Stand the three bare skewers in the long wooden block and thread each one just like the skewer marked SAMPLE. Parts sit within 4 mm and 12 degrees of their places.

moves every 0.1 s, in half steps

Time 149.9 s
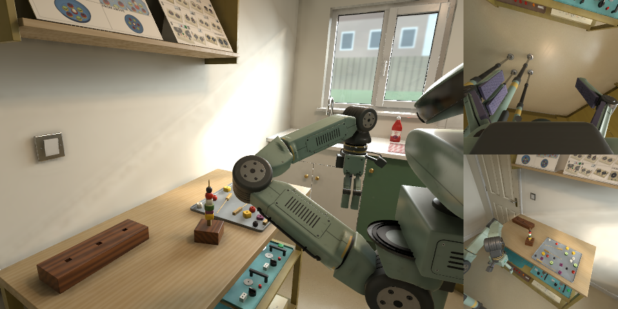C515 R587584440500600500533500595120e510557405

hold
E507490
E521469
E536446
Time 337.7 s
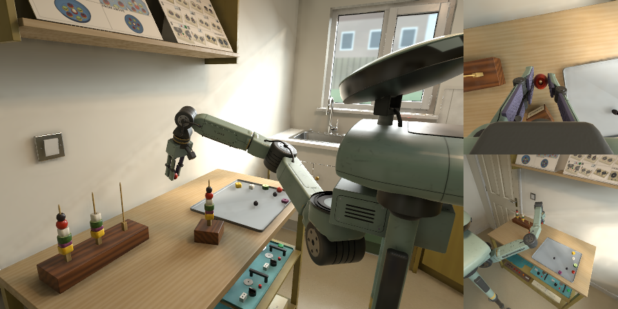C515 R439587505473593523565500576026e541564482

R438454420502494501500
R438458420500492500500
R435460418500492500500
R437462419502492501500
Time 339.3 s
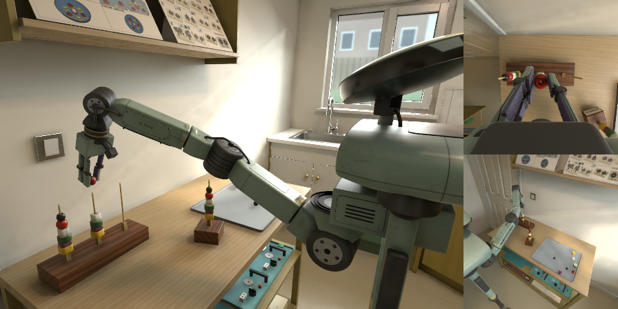C515 R391570444468593519551500586026e492553438

R500500500
hold
hold
R500500500
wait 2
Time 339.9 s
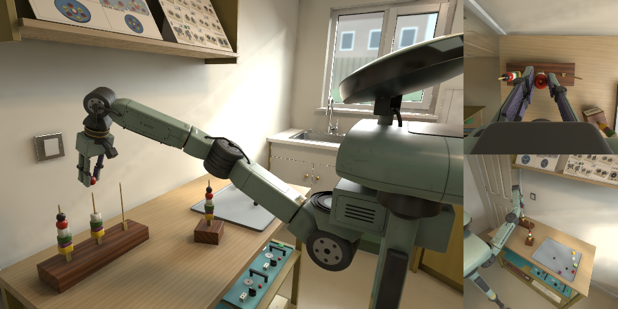C515 R391570444468593519551500586026e492553438

R500518500
R499534502
R500538503
R502534501
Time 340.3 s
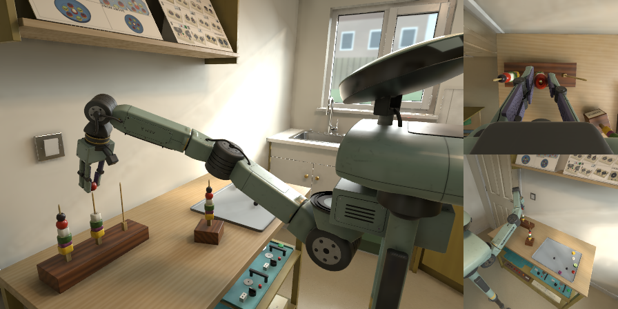C515 R391576444468593519551500586026e493555442

R501536498
R500542500
R500558500e504532531
R500568500
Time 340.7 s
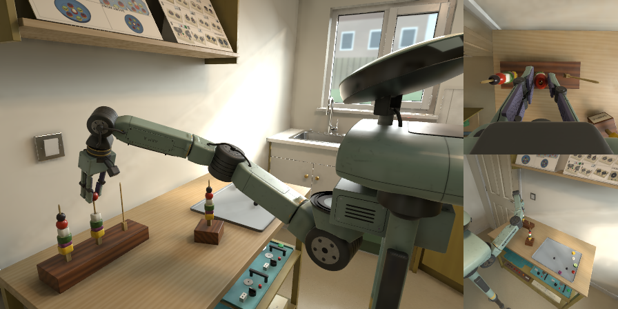C515 R391585444468593519551500586026e494560448

R500560500
R500538500
R500520500
hold
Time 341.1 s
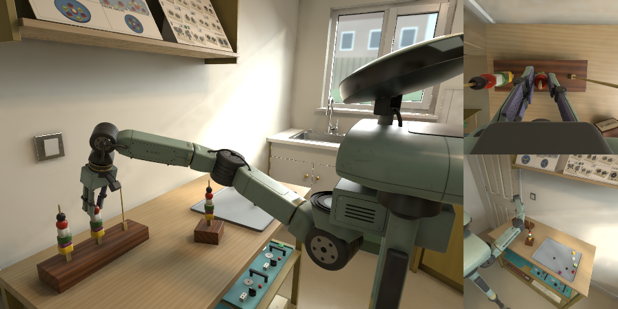C515 R391595444468593519551500586026e495564452

R500500500
hold
hold
hold
R500500500500500500515
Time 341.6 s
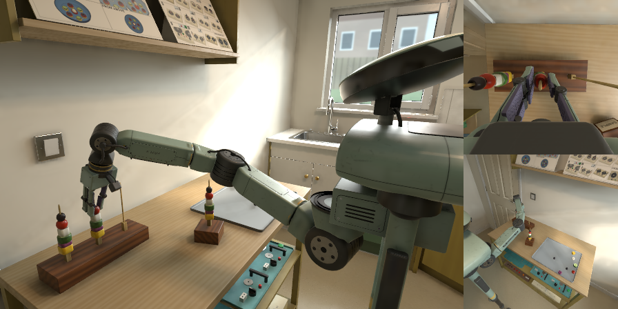C515 R391595444468593519551500586026e495564452

hold
hold
hold
hold
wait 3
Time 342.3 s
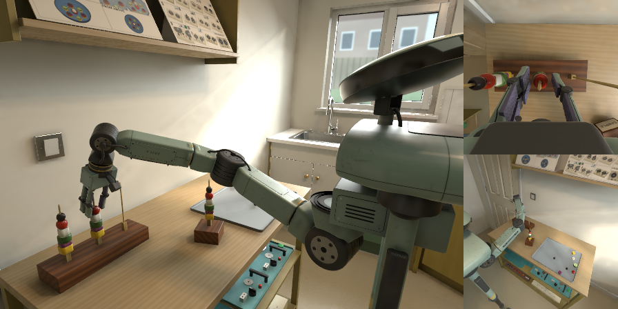C515 R391595444468593519551500586041e495564452

R521496489
R544492476
R570484466500502500500
R586482469500504500500
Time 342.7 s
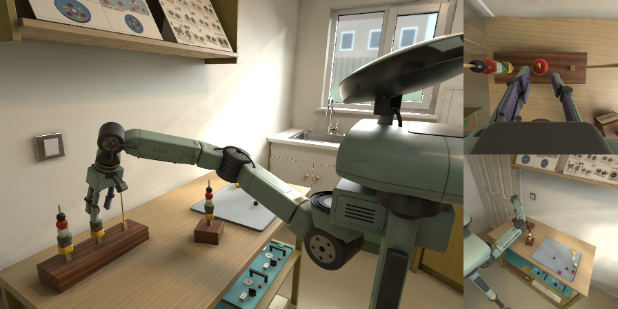C515 R399593440468593519551500586041e501562457

R593484502500504500500
R587488541500506497494
R583492569498506496500
R579494578498506496500
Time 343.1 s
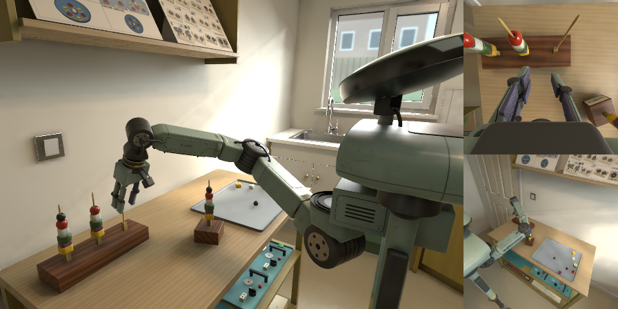C515 R418591446468593521554500584036e516559469

R575494582498506499500
R573494581498506499500
R575494582500508497500e575512537
R575494582500508497500
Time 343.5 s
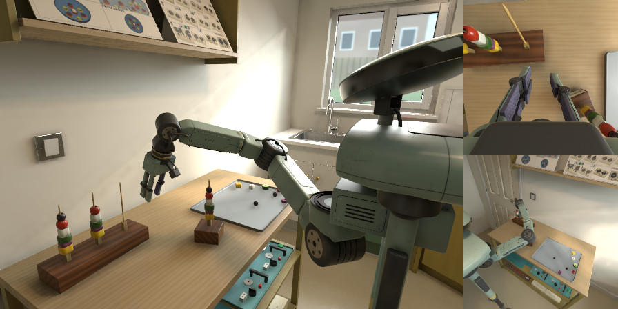C515 R434589463470593522558500581035e534561478

R573494581500506497500
R572496580500506497500
R573498578498506499500
R575500580498506499500
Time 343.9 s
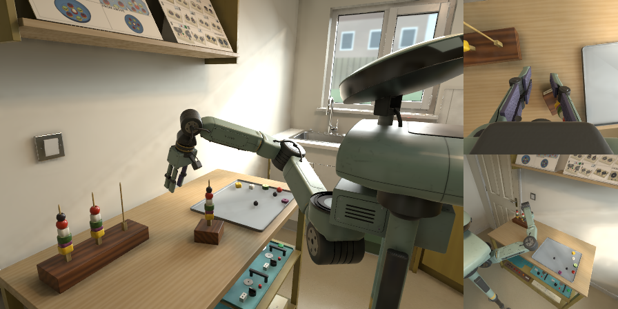C515 R450588480471593522562500579035e550563484

R576504581500506500500
R577508576501508498500
R577512574500508497500
R578516575500506497500
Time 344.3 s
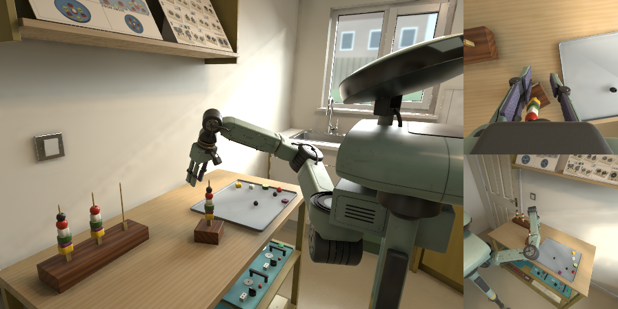C515 R466590496473593523566500575035e566567486

R580522573498506499500
R579524571500506500500
R577528566501506498500
R580532566500508497500e563534494
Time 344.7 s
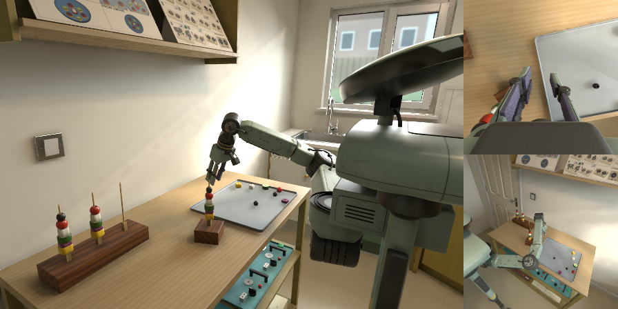C515 R483595512474593524569500573035e582573485

R582536565498508499500e559538493
R581540562500506500500
R581544559501506498500
R579546558501508498500
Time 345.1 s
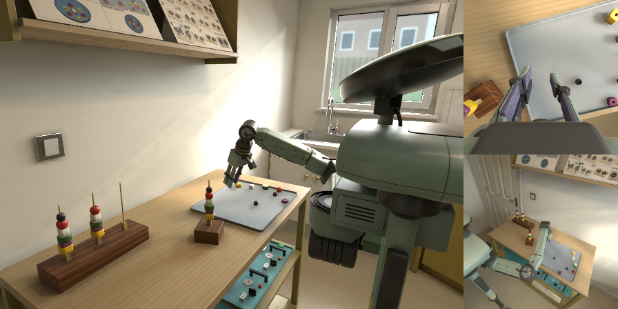C515 R501603525476594525572500569035e595581483

R577550554498508499500
R579552552498506499500
R576552550500506500500
R574550548501506498500
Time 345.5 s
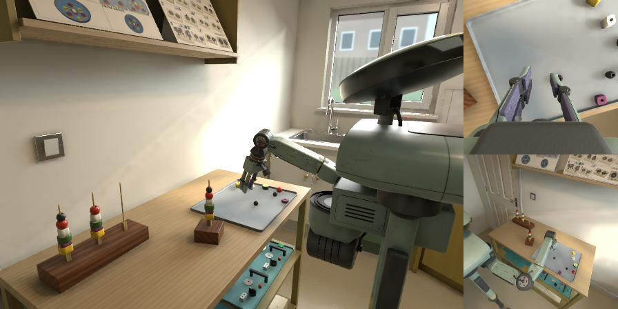C515 R516613535477594525575500566035e605589479

R559542539
R539528525500504500500
R518514512
hold
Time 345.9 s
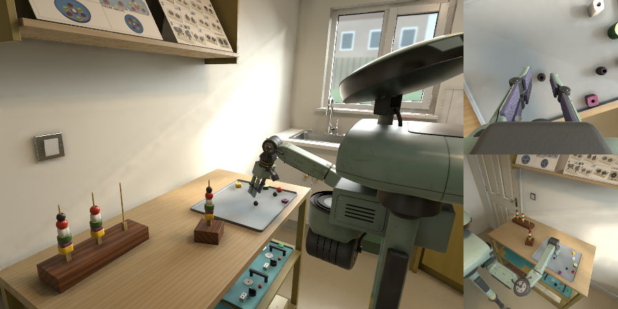C515 R527621542478594526577501564035e610593477

hold
hold
R500500500
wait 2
R500514500
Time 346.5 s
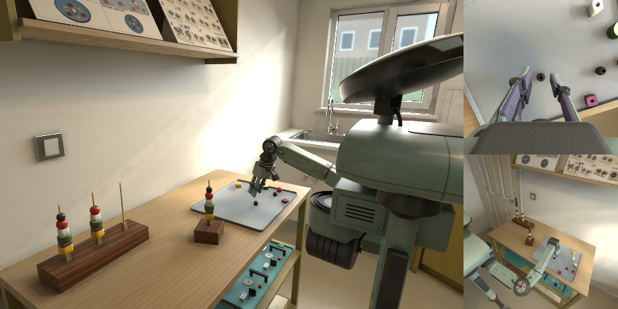C515 R527621542478594526577500564035e610592477

R500530500
R500544500
R500548500
R500542500e502530497
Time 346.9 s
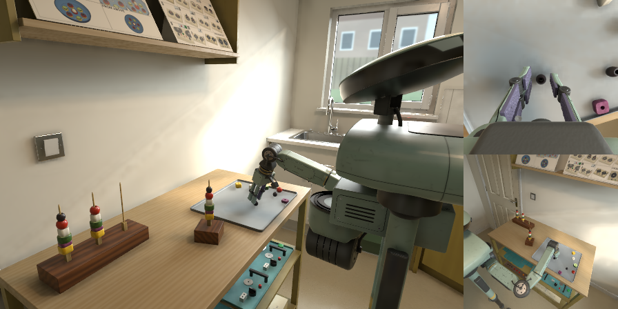C515 R527630542478594526577500564035e611597476

R500530500
R500518500
hold
hold
R500500500500500500483
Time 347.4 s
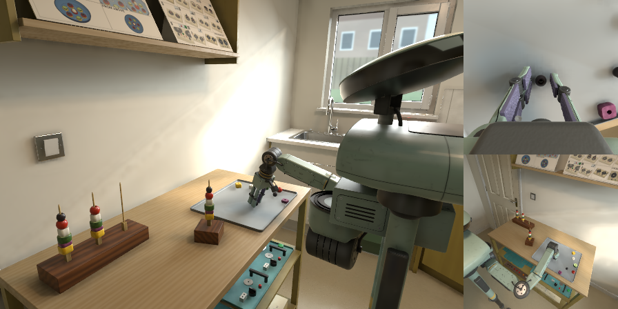C515 R527633542478594526577500564035e611600476

hold
hold
hold
hold
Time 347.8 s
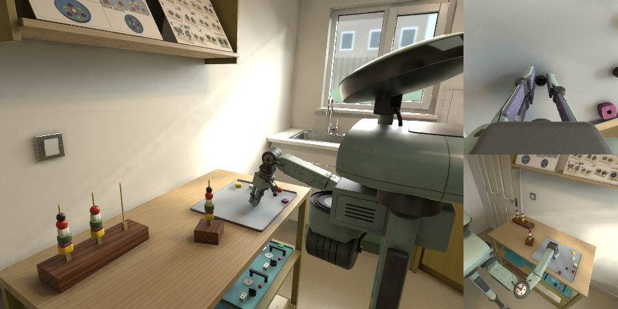C515 R527633542478594526577500564021e611600476

hold
hold
R500500500500500500497
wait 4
R500476500
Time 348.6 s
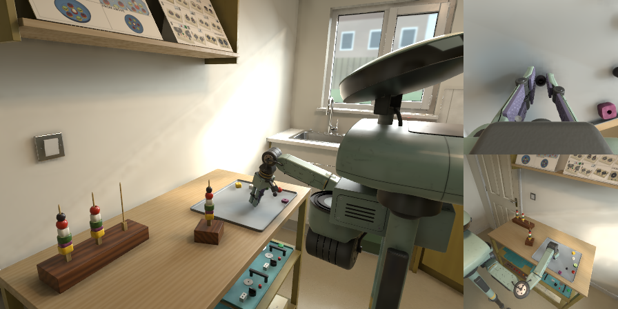C515 R527633542478594526577500564020e611600476

R497448498500498500500
R484424488500496500500
R469416475500496500500
R444424461500496500500
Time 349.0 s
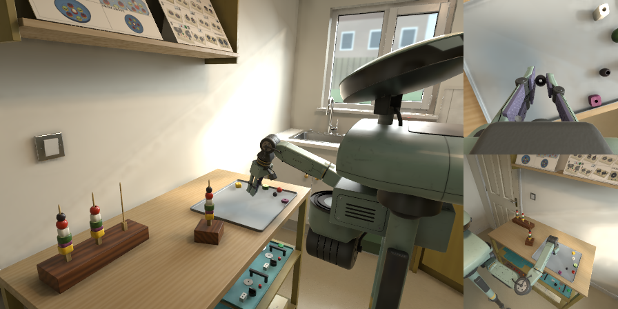C515 R522617539477594526576500565020e609592477

R429446448500494500500
R419454441500494500500
R418458440500494500500
R416458441500494500500
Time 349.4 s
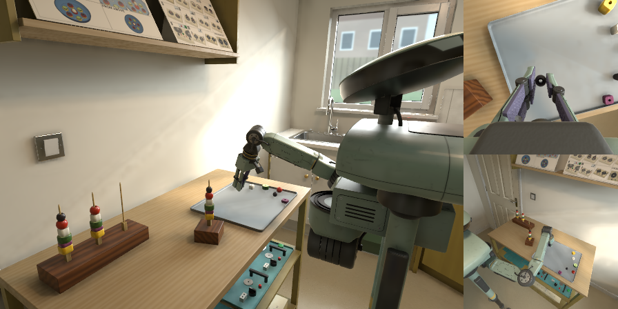C515 R505607526476594525573500569020e600584481

R418458440500494500500e441474520
R421460442502494501500
R418458440502492501500
R418458440499494502500
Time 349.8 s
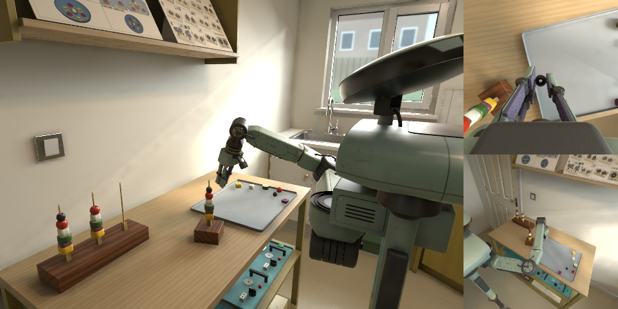C515 R489599515475594525570499572020e587577485

R416458439499494502500
R415458440500494500500
R418458443502494501500
R418458440502494501500
